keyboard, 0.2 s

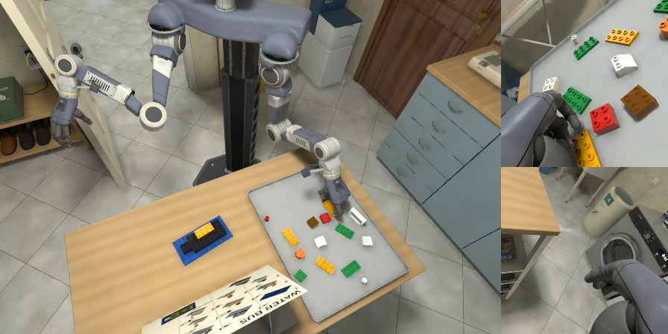R -594 804 700, 0 100 0, -36 0 -93, 96, tips 15 -12 123, 21 106 124, 4 106 125, -13 107 122, -28 104 102. L 328 954 500, -1 100 0, -49 0 87, 34, tips 16 -13 110, 15 -81 110, 7 -44 74, -10 -40 66, -21 -39 59. Base. Camera 1845, 3 82 58, 100 -4 0

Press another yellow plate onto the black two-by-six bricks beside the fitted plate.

L> d13 f15 w3
